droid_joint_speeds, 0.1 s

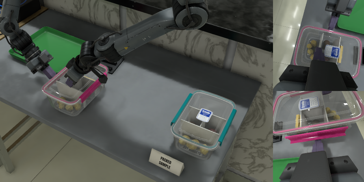R joints 19 30 -76 43 -50 23 -31, 187 -199 841, -30 65 -70, 91 42 0, 0. L joints -27 3 -36 85 -5 -34 -30, 178 -69 915, 23 -48 -84, -90 -44 0, 0. Torso joints 756. Base. Camera 542 855 1778, -43 -59 -69, -81 59 1

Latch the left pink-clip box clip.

[-0.06, -0.07, 0.04, -0.03, 0.05, -0.08, 0.09, 1.00, 0.00, 0.01, 0.00, 0.01, 0.00, 0.00, 0.00, 1.00, 0.000, 0.000, 0.000, 0.00]
